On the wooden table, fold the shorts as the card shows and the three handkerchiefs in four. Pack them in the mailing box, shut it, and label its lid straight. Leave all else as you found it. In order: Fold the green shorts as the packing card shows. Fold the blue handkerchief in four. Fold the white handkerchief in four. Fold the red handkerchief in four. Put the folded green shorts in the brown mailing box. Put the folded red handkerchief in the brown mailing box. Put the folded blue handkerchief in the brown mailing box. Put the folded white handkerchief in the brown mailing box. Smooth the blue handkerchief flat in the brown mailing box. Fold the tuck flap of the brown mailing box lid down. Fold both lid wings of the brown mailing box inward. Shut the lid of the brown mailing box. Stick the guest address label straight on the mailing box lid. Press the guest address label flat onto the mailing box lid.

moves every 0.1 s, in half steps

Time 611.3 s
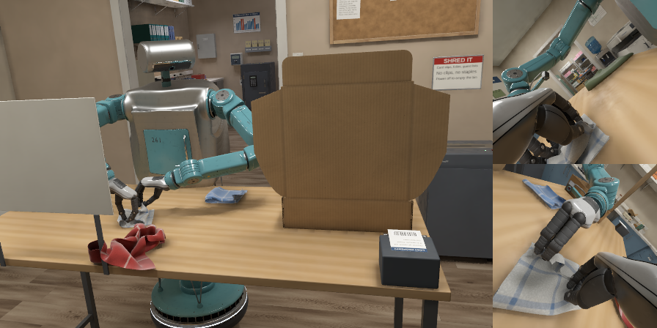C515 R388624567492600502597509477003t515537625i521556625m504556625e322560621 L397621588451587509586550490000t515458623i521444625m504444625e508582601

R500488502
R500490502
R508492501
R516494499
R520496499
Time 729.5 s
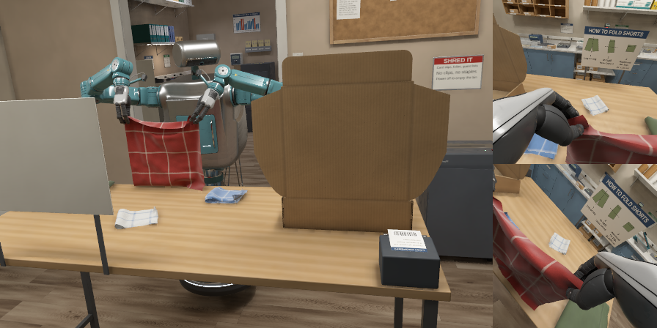C515 R369558664504599516491516402000t516543622i521557624m504555624e316532723 L439558647433575498481485597000t516457622i521443624m504443624e535544676

R483506481502500500500 L483506481502500500500
R482506479502500500500 L482506477
R482506477 L482506477
R482504475 L482504475
R482504475 L482504475
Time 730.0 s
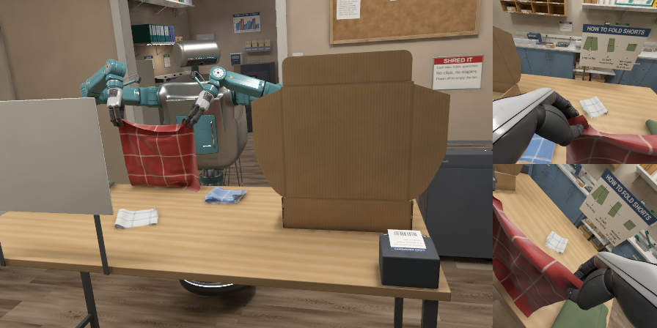C515 R365559658504598517491517402000t516543622i521557624m504555624e317534722 L434560640434575499481485597000t516457622i521443624m504443624e530545673

R482504475 L482504475
R481504473 L482504475
R481504473 L483504472
R484504476 L484506474
R490504486 L490504486
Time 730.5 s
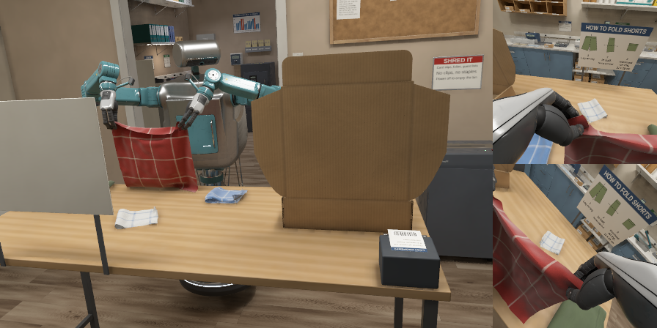C515 R360561651504598517491517402000t516543622i521557624m504555624e318535720 L429561634434575499481484597000t516457622i521443624m504443624e525546670

L495500495
hold
hold
hold
hold
hold
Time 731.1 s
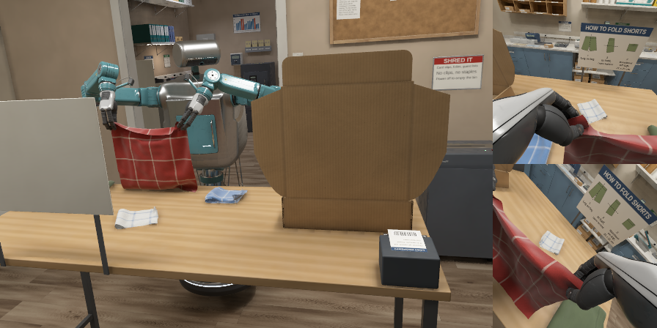C515 R360561651504598517491517402000t516543622i521557624m504555624e318535720 L429561633434575499481485597000t516457622i521443624m504443624e524546670

R498508486e504496497 L498510486502504500500e500498500
R493518471 L495520470502508498500
R492524465 L494524463502510498500
R492526465 L492524465500510498500
R494526466 L492524465500510500500
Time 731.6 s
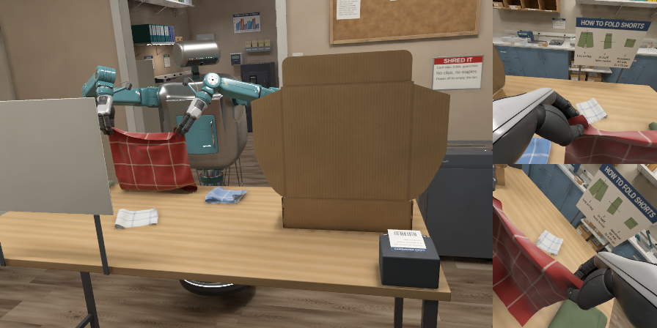C515 R359565644504598517491517402000t516543622i521557624m504555624e320536718 L428565627435576504487484598000t516457622i521443624m504443624e523548669

R494524466 L492524465500510498500
R492524465 L494524464500508498500
R492524465 L494524464500508498500
R493526469 L493526467502508500500
R493526469 L493526469500506500500
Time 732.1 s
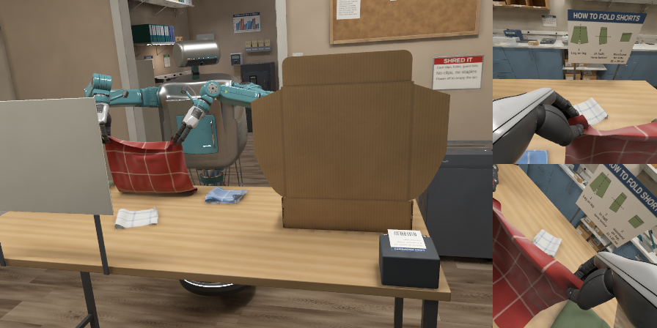C515 R357572635504598517491517402000t516543622i521557624m504555624e324539713 L426572618437577510495483598000t516457622i521443624m504443624e519551668

R493528469 L493526469500504500500
R493526471 L493528469500504500500
R493526471 L493528469500504500500
R493528469 L493526469500504498500
R493528469 L493528471500504498500
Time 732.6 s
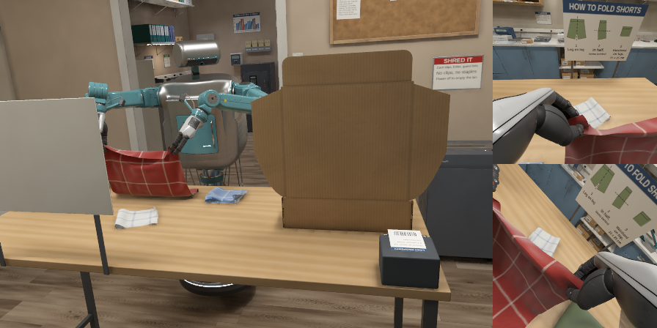C515 R355579627504598517491518402000t516543622i521557624m504555624e329542709 L424579609438577513500483598000t516457622i521443624m504443624e515554666

R491526471 L493528471500504500500e481504495
R493526471 L493528469498504500500
R493528469 L493524469498504500500
R493528469 L491528469500504500500
R493526471498500500500 L493526471500504500500
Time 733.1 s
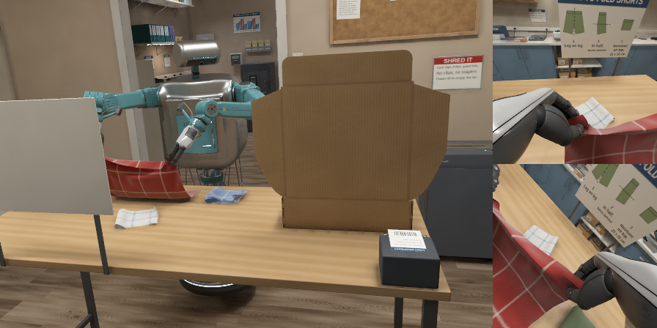C515 R353586619504598517491518402000t516543622i521557624m504555624e336545704 L422586601438577516504483598000t516457622i521443624m504443624e508557665

R495526483494500501500 L495526481494502501500
R497526492490500502500 L499526492490500502500
R500526498488500504500 L500526498488500502500
R500524500488500504500 L500524498488500502500
R500516500 L500516500
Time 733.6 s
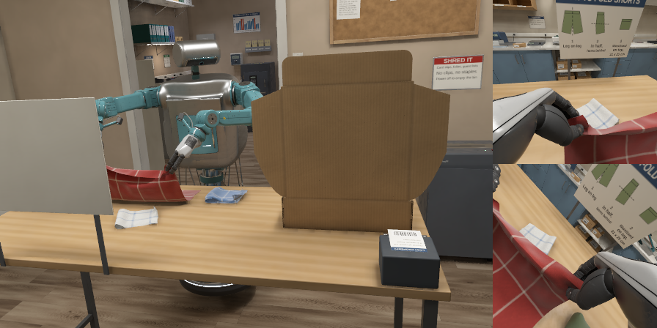C515 R352593616502600510491510401000t516543622i521557624m504555624e334549705 L421593598438578511505490599000t516457622i521443624m504443624e508561665

hold
Rt500503500
hold
Rt500503499i499497499
Rm500499500
Rt501503499
Ri500496499
hold
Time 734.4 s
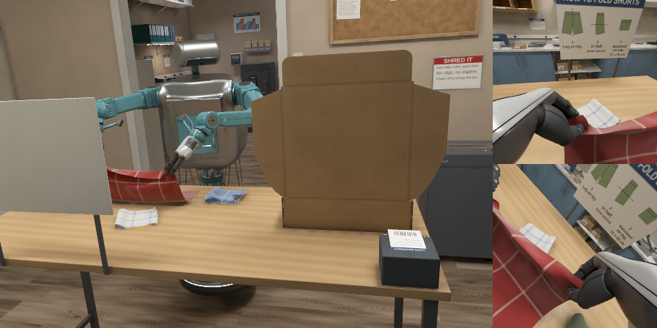C515 R352594616502600509491509401000t515544622i521557624m504555624e334550705 L421594599438577510505491599000t516457622i521443624m504443624e508561666

hold
Rt501504499m500499499
Ri500496499
hold
Rm500499500
hold
hold
Rm500499500
Ri499495499
hold
Rt501505498
Rm500498499
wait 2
Rm500499500
hold
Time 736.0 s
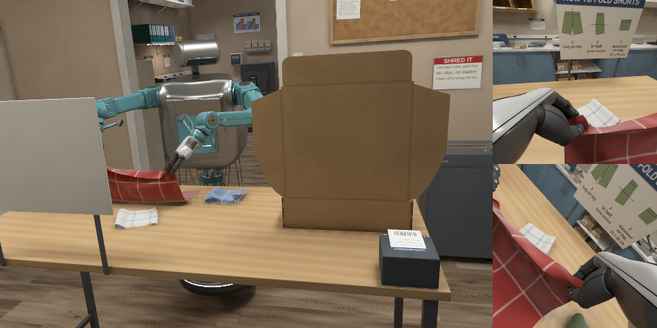C515 R352594616502600509491509401000t515543623i520556625m504553624e334550705 L421594599438577510505491599000t516457622i521443624m504443624e508561666

hold
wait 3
R506502511490500502500e474498514 L508502511492502503500
R514506522483500505500 L514502524483504505500
R515508530481500505500 L519502531481504505500
R517508530481500505500 L517502532481504505500
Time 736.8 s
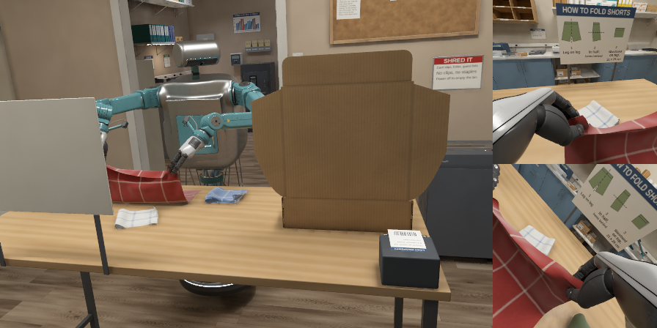C515 R354595619499600499491499400000t515543623i520556625m504553624e327551711 L424594602436577504507501600000t516457622i521443624m504443624e516564668

R515510528480500503500 L517506532481506505500e546512521
R515510528482500503500 L515506532481506505500e542512521
R513512530485500505500 L513510532482506503500
R511516533487500504500 L509514533484506501500
R507520533486500502500 L507520533486506500500
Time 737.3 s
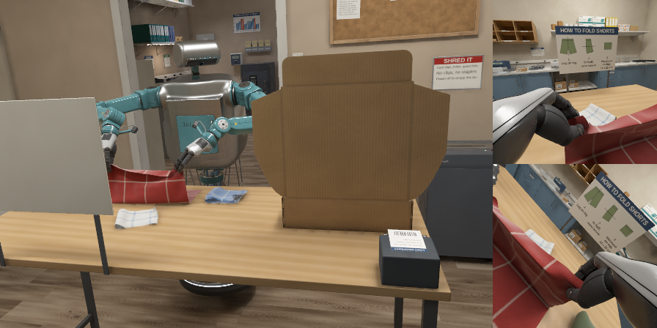C515 R358597626495599484491483402000t515543623i520556625m504553624e319555719 L427596610433574495512517598000t516457622i521443624m504443624e526568674

R507520533486500502500 L507520533488506500500
R509518533487500504500 L507520533488506500500
R509518533487500504500 L509520531486504500500
R509520533488500504500 L509520531486504500500
R507520533488500504500 L509518531486506500500
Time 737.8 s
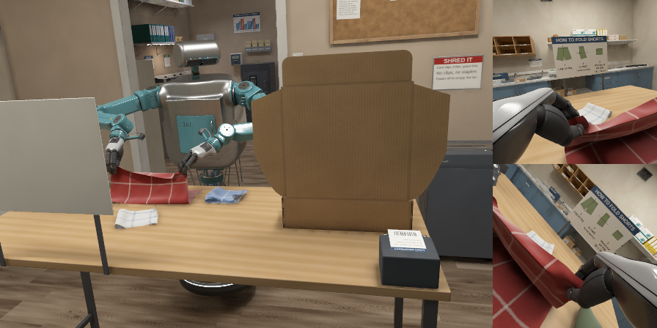C515 R360603635492595470492470405000t515543623i520556625m504553624e314561726 L429602619433573488516531594000t516457622i521443624m504443624e531575680

R507520529488500504500 L507520527488504498500
R506520525490498502500e491514520 L506522523489502498500
R506522523492498501500e493512517 L506524523490504500500
R506520521492500501500e496516515 L506524521490504500500
R506522523490500504500e498520514 L506524521492502499500
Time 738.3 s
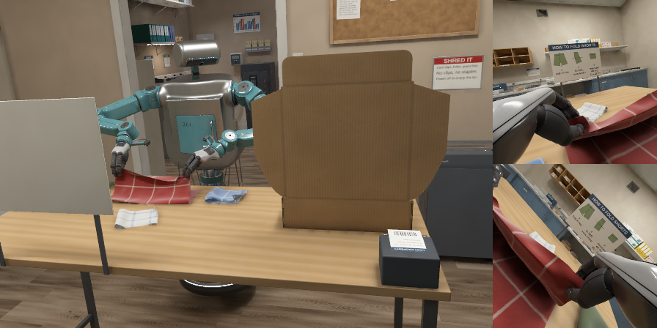C515 R362608641491592461493461408000t515543623i520556625m504553624e312566731 L431607625433572482520540589000t516457622i521443624m504443624e535580686

R506522523490500504500 L506522521492502499500
R506522521492500501500 L506522523490502500500
R506520521492500501500 L506522523490504500500
R506520523490500504500 L506524521490504500500
R506522521490500504500 L506524521490502500500
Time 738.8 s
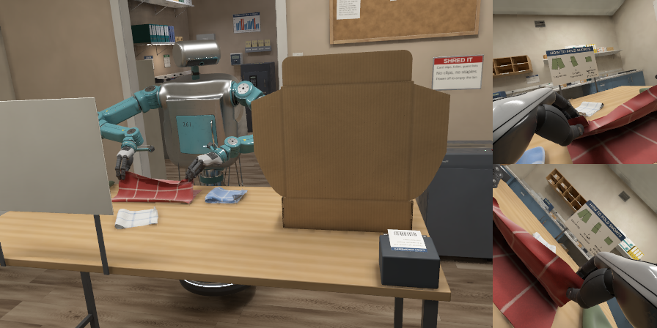C515 R363613647488588454494453412000t515543623i520556625m504553624e312571735 L433613631433571478522548585000t516457622i521443624m504443624e537586692

R505522519492500501500 L503522520491502497500
R505518515494500501500 L503518516493502497500e504508512
R502518514496500501500 L502516514495500497500
R504518513496500501500 L504518513495500497500
R505518515496500501500 L504516513493502497500
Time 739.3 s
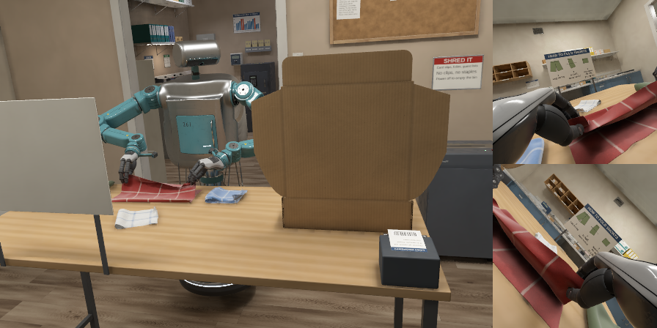C515 R364618651487585449495448415000t515543623i520556625m504553624e312575738 L434618635435571474524552582000t516457622i521443624m504443624e537590697

R504516513496500501500 L504516513493502497500
R501512508 L501510508
hold
R500500500
hold
hold
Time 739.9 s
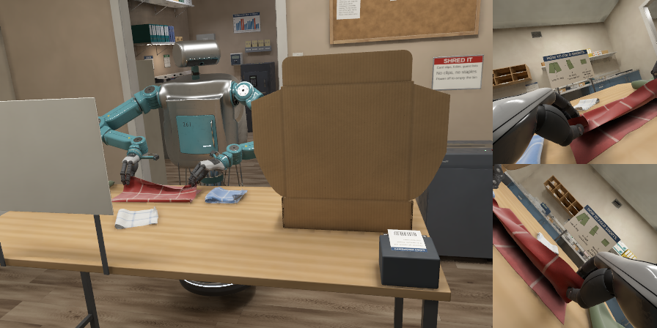C515 R365620653487584447495446416000t515543623i520556625m504553624e312577740 L434620637435571472526554580000t516457622i521443624m504443624e538592699

hold
hold
R500504502494500503500 L503502504496500499500
R501506504490500504500 L506506509491500497500
R503510504490500502500 L504506512489498496500
R502508502490500502500e504508499 L504506510489498496500
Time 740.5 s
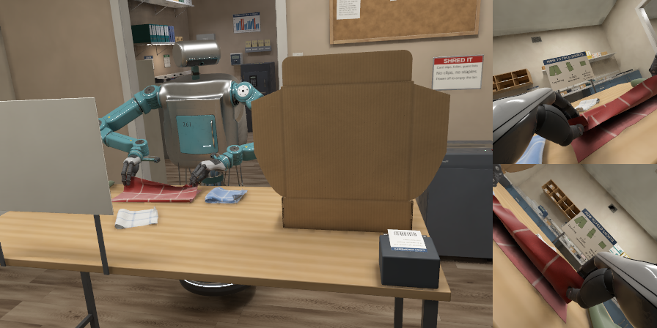C515 R365621654486581442496441419000t515543623i520556625m504553624e313579740 L435621638437571468526559577000t516457622i521443624m504443624e538594701

R501508504490500504500 L506506509489500496500
R500506502490500504500 L506506509491500495500
R501508504490500504500 L506506509491500495500
R501508504490500502500 L504506510489500496500
R503508504490500502500 L504508510489500496500
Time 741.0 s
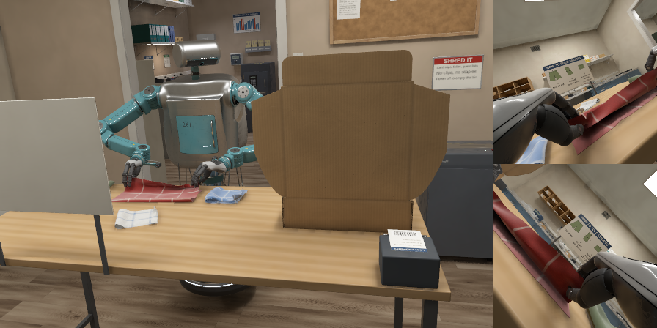C515 R365623654484575436497435424000t515543623i520556625m504553624e314582741 L436623641440570462529564572000t516457622i521443624m504443624e538596705

R502508502490500504500 L506506509489500496500
hold
R500502502498500500500
L500500500
hold
hold
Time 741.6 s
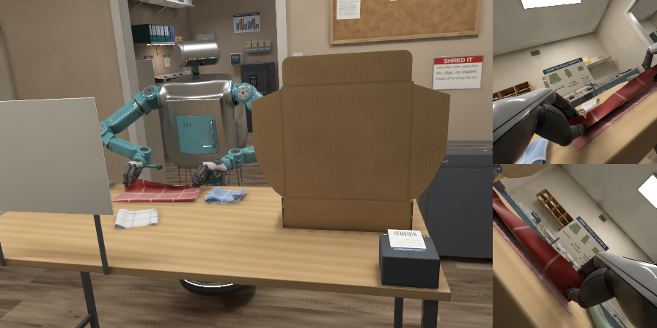C515 R366624654483572433498432427000t515543623i520556625m504553624e314584742 L437624642441569459530566568000t516457622i521443624m504443624e538598708

hold
R499496496t501504499 L499496496t500498500
R499492494t501499500i500499499m500502500 L499494494t500503501i500499500m500498500
R499490492t501489502i501506501m500509501 L497492492t500510502i500494501m500495501
R499490492t500492502i501503501m500505501 L497492492i500495501m500496501
R501492494t500487502i501508501m500509501 L497492494t499512502i500492501m500493501
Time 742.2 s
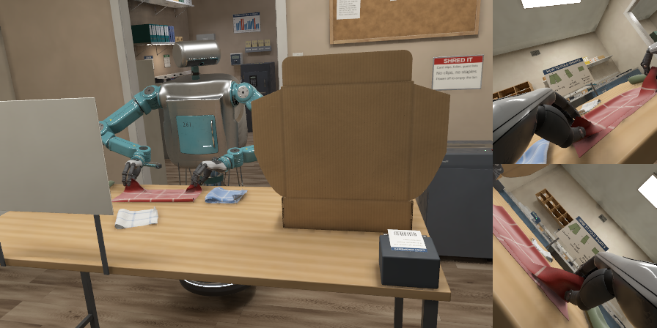C515 R365622653483572433498432427008t515536624i521559625m504559625e314583741 L436622640441569459530566569011t516465624i521439625m504439625e538597706

Rt500491500i500507500m500507500
R503498506m500506500 L501498508
R503498516 L505498515t500502500m500499500
R502500522t500499500i500501500 L507498519
R502500522 L508498521
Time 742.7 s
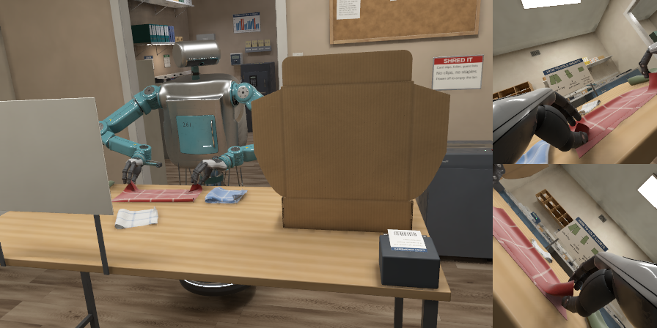C515 R366621655483572433498432427023t515528624i521566625m504566625e314583742 L437621642441569459530566569023t515472625i521434625m504434626e539596707

R503500520 L506500521
R503500520 L505500519e510494509
R504500522 L505500519
R504498522 L505498519
R503498520e497498505 L506498521
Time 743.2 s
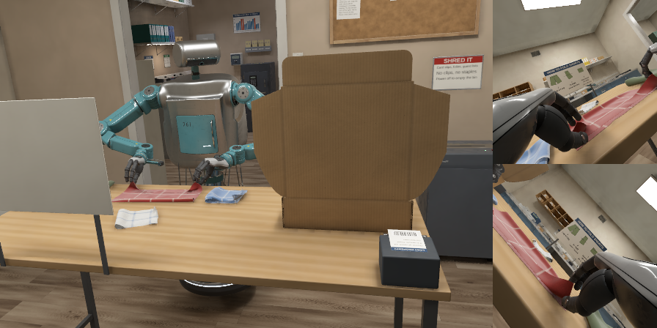C515 R366621660483572433498432427023t515527624i521566625m504566625e313583746 L438621647441569459530566569023t515472625i521434625m504434625e542595710

R503496520t500499500i500501500m500501500e496496503 L507496519t500501500i500499500m500499500
R503484516 L505484515
R502470512t500498500i500502500m500502500 L504470512t500502500i500498500m500498500
R502462510i500501500 L502462510
R501462508i500501500 L501462508500500498500
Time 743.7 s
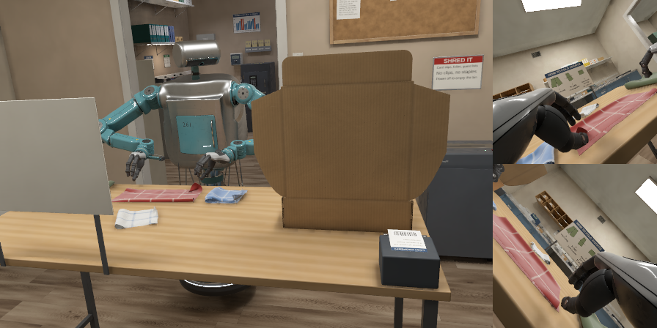C515 R367617665483572433498432427026t515526624i521567625m504567625e311581747 L440616652441569459530566569026t515473625i521433625m504433626e545592710

R498462500508498501500 L500462500504502489500
R497464492518496499500 L497462492507506479500
R498464486522494498500 L494464489508508474500
R498466486524492498500t500499500i500501500m500501500e485452484 L496466488510508474500t500501500i500499500m500499500
R498466488524492498500 L496464490510508472500
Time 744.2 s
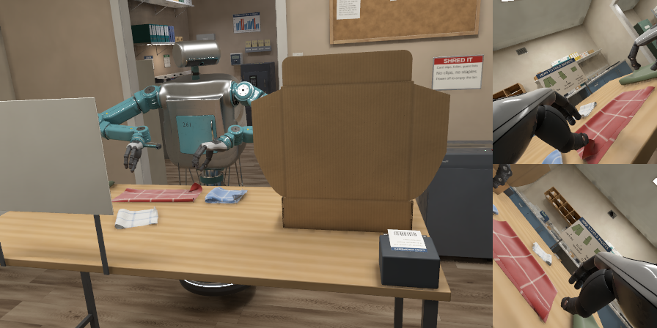C515 R367607664486580442500441419027t515526624i521568625m504568625e308572744 L439607651451579464542558570027t515474625i521432625m504432626e545582698

R498464488524492498500 L494464491510508472500
R496464488524492498500 L494464489510508474500
R496464488522492498500 L494464489510508474500
R498466488522494498500 L494466491510508474500
R498468488522494498500 L494468491510508474500
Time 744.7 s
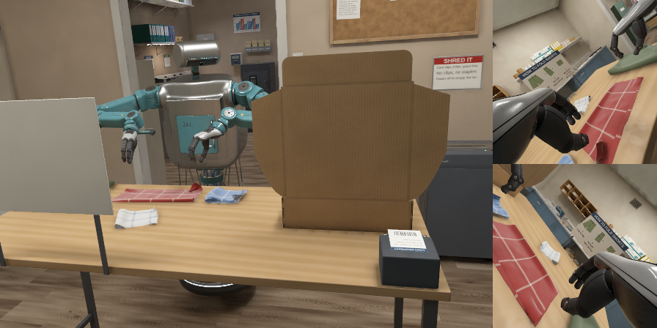C515 R366598661490592461506462408029t515525624i521569625m504569625e306561741 L439597648472593475561537570029t515475625i521431625m504431626e540572685

R499480494514496500500 L497480494
R500492498 L498492498503502493500e492486489
Le499492496
hold
hold
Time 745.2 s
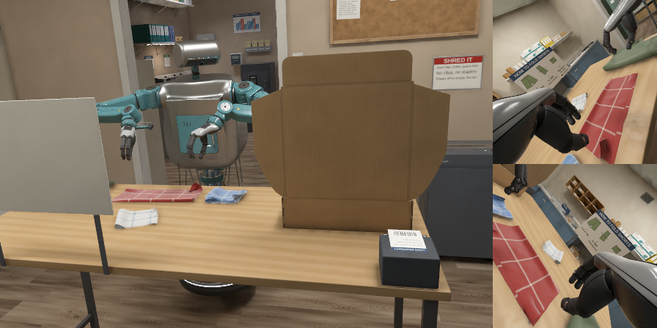C515 R366595660491594467508467406029t515525624i521569625m504569625e306558739 L439595648479595479565530570029t515475625i521431625m504431626e537568682

hold
hold
L500498500
hold
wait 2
L489510492503508495500t501497500i500501500m500501500
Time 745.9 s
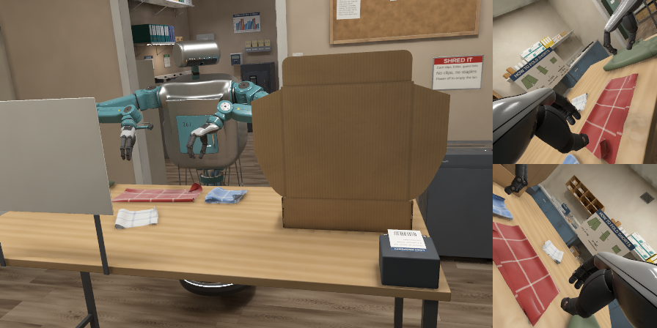C515 R366595660491594467508467406029t515525624i521569625m504569625e306558739 L439595648479595479565530570029t515475625i521431625m504431626e537568682

L479522485506518489500t501493498i500503499m500502499
L473526482508522487500t500495500i500505500m500505500
L473524482510522486500t500496500m500505500
L475524482510522486500m500505500
L475526482510522486500t500497500i500504500m500505500
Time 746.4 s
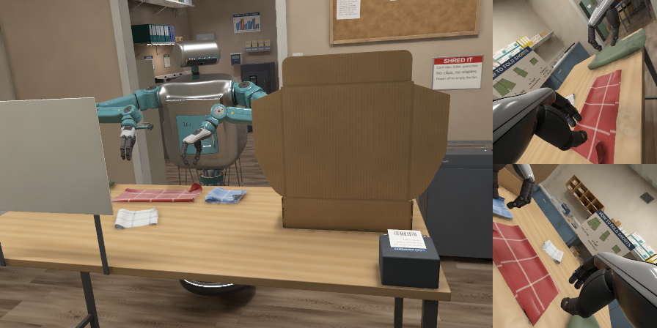C515 R366595660491594467508467406029t515525624i521569625m504569625e306558739 L433600644486598488578518560019t515469624i521436625m504436625e529568676

L473526482508522487500t500496500i500505500m500505500
L473526482508522487500t500496500m500505500
L473524482510522486500t500496500i500505500m500505500
L475526484508520489500t500496500i500505500m500505500
L486530488505512493500t500496500i500505500m500505500
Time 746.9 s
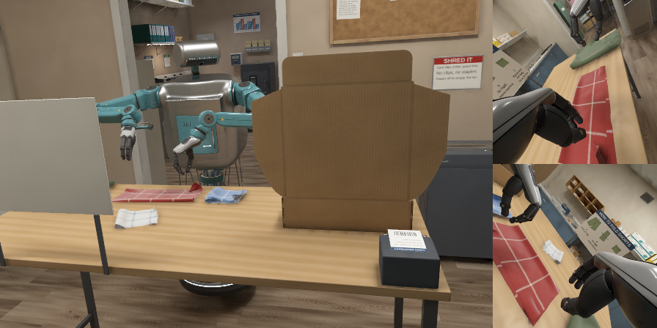C515 R366595660491594467508467406029t515525624i521569625m504569625e306558739 L426608639499600499591502542006t515464624i521442625m504444626e518567670

L497536494t500496500i500505500m500505500
L502538500t500496500i500505500m500504500
L502538500t500496500i500504500
L502536498t500499499i500502499m500501499
L504534497t500494498i499505498m500503499
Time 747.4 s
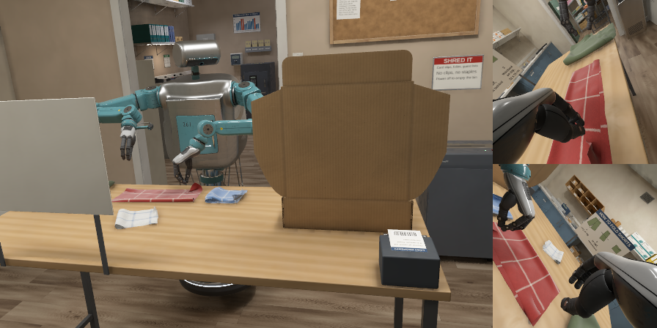C515 R366595660491594467508467406029t515525624i521569625m504569625e306558739 L426618638500600500592500540000t515459624i521448626m504449625e516572671

L508522501t501490496i499507497m500504498
L515512504t501489497i499508498
L519504503t501490497e519492505
L519502505i499507497
L521500505
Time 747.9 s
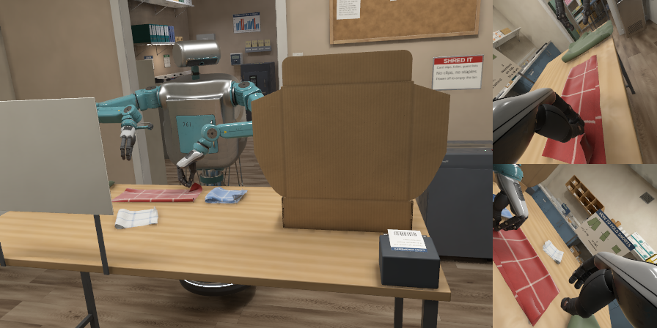C515 R366595660491594467508467406029t515525624i521569625m504569625e306558739 L430621639500600500592500540000t515458624i521449626m504451624e520572672

L519502503
L516504501i499507497m500503499
L514504502
L514504502
L516506501
